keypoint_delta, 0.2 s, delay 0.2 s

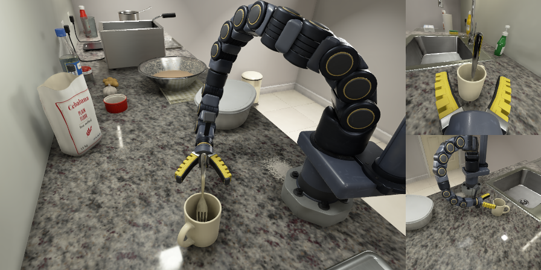R 7 367 354, -3 10 -99, -100 0 3, 73. Camera 484, 1 58 82, 100 -2 0

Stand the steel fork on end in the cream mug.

R502474548514500500484500501
